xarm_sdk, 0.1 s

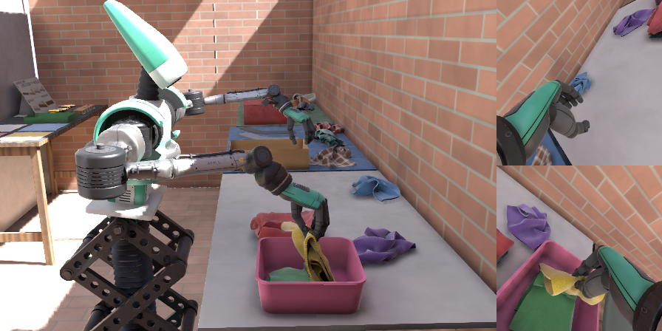R 494 -381 144, 13 -1 -99, 99 -5 13, 0, tips 7 34 123, 21 46 124, 3 52 128, -13 49 123, -28 49 110. L 552 432 180, 11 -8 -99, -81 58 -14, 40, tips 15 -19 124, 21 -74 126, 4 -74 125, -12 -75 122, -28 -77 109. Base. Camera 348 -1437 600, 0 96 -27, 100 0 -2
right.set_servo_cartesian([494.1, -381.2, 143.9, 172.3, 0.4, 87.0])
right.set_gripper_position(2)
right.move_thumb(6.9, 33.6, 123.4)
right.move_index(20.7, 46.1, 124.2)
right.move_middle(2.9, 51.7, 127.5)
right.move_ring(-12.9, 48.7, 122.8)
right.move_little(-27.5, 48.7, 109.6)
left.set_servo_cartesian([552.3, 432.2, 179.8, -171.9, -0.1, -125.6])
left.set_gripper_position(353)
left.move_thumb(14.6, -19.2, 124.1)
left.move_index(21.3, -73.7, 125.5)
left.move_middle(3.7, -74.4, 125.2)
left.move_ring(-12.5, -75.0, 121.6)
left.move_little(-27.6, -76.7, 109.2)
base.move(0.0, 0.0, 0.0)

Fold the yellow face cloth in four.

right.set_servo_cartesian([500.7, -380.7, 159.6, 170.1, 0.3, 87.0])
right.set_gripper_position(0)
right.move_thumb(19.4, 71.8, 105.3)
right.move_index(18.7, 27.1, 114.2)
right.move_middle(5.3, 36.2, 118.7)
right.move_ring(-12.5, 46.9, 121.9)
right.move_little(-27.6, 49.5, 109.5)
left.set_servo_cartesian([552.5, 432.4, 179.8, -171.9, -0.2, -125.6])
left.set_gripper_position(352)
left.move_thumb(14.7, -18.9, 124.1)
left.move_index(21.4, -73.9, 125.6)
left.move_middle(3.7, -74.3, 125.1)
left.move_ring(-12.4, -75.3, 121.6)
left.move_little(-27.5, -76.9, 109.2)
